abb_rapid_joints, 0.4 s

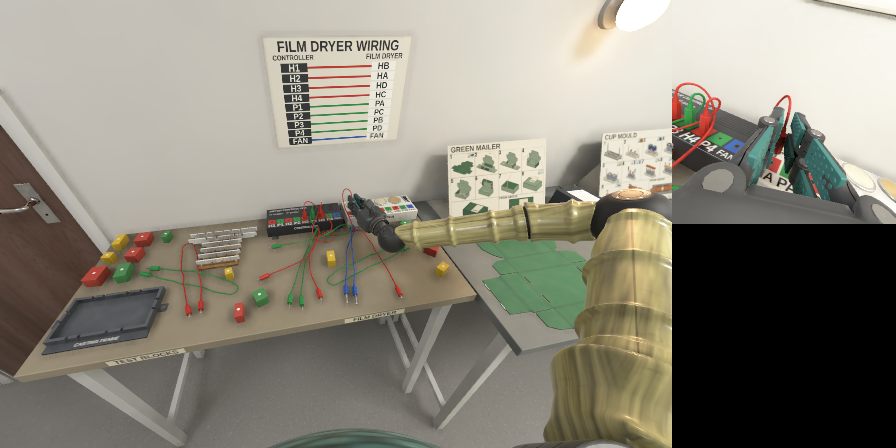R joints 100 62 55 114 -31 47 125, 862 -315 101, 99 17 -3, 17 -99 0, 13. Torso joints 599. Base. Head -17 38. Camera 133 -26 610, 75 -23 -61, -29 -96 0
MoveAbsJ [99.8,62.2,55.0,113.7,-30.8,47.2,124.6], vmax, fine, tool0;
g_MoveTo 12.6;
Set_torso [599.0];
Set_base [0.0,0.0,0.0];
Set_head [-16.9,37.9];

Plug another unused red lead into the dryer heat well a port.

MoveAbsJ [98.7,61.8,55.0,113.3,-31.8,47.9,125.3], vmax, fine, tool0;
g_MoveTo 0.0;
